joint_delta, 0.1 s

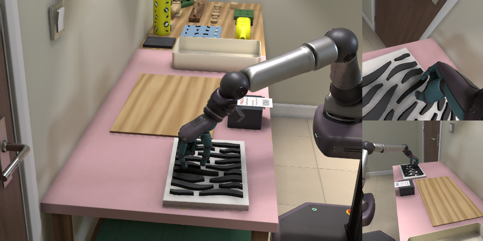R joints -70 50 -42 61 24 43 14, 535 502 47, -2 0 -100, 92 39 -2, 21, tips 15 22 125, 15 72 125, 7 43 74, -10 40 66, -22 40 59. Torso joints 468. Base. Camera 428 1778 774, 10 -90 -42, -99 -12 2

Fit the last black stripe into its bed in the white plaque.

R442586365411461644812501t500500500i500500500m500500500r500500500l500500500 B500500500
